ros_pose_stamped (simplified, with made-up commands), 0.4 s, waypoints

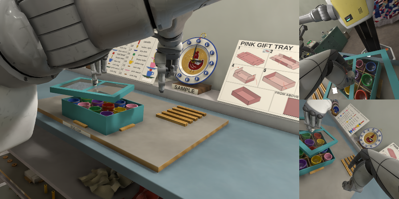R 492 -243 179, 0 -1 -100, 97 23 0, 29, tips 13 19 134, 16 82 136, 7 47 80, -11 44 71. L 545 30 146, 0 0 -100, 82 57 0, 9, tips 16 -32 134, 17 -67 135, 7 -48 68, -11 -47 60. Camera -190 -458 349, 90 33 -29, 36 -93 7
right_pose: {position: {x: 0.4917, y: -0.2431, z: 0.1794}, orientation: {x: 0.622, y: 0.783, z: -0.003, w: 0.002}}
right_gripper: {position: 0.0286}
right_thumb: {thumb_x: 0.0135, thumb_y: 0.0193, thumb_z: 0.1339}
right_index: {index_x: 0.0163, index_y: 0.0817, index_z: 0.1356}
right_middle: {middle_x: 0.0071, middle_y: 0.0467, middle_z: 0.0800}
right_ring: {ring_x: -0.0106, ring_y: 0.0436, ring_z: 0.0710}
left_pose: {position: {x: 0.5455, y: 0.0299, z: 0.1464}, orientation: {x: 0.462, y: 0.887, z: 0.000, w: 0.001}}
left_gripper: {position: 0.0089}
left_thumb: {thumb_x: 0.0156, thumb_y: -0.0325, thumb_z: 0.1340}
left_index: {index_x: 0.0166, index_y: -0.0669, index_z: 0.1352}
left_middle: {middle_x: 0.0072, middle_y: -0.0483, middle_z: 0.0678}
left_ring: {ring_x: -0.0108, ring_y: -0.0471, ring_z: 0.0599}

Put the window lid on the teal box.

right_pose: {position: {x: 0.4921, y: -0.2433, z: 0.1790}, orientation: {x: 0.625, y: 0.781, z: 0.002, w: -0.003}}
right_thumb: {thumb_x: 0.0130, thumb_y: 0.0185, thumb_z: 0.1339}
right_index: {index_x: 0.0163, index_y: 0.0813, index_z: 0.1355}
right_middle: {middle_x: 0.0071, middle_y: 0.0467, middle_z: 0.0801}
right_ring: {ring_x: -0.0106, ring_y: 0.0434, ring_z: 0.0704}
left_pose: {position: {x: 0.5238, y: -0.0107, z: 0.1464}, orientation: {x: 0.585, y: 0.811, z: 0.000, w: -0.001}}
left_gripper: {position: 0.0000}
left_thumb: {thumb_x: 0.0173, thumb_y: -0.0478, thumb_z: 0.1294}
left_index: {index_x: 0.0196, index_y: -0.0527, index_z: 0.1306}
left_middle: {middle_x: 0.0072, middle_y: -0.0483, middle_z: 0.0677}
